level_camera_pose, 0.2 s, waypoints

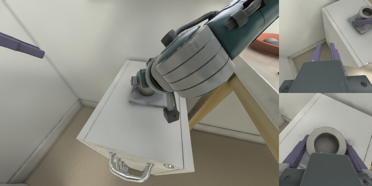R 22 217 251, -15 70 70, 98 0 21, 80. L -236 90 208, 39 74 54, 81 0 -59, 22. Head -32 48. Camera 248, 0 74 67, 100 0 0
R506554313485570570598500521080 L441522302539574554581500441022 E500500

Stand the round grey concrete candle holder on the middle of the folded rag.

R506551311485570569598500521080
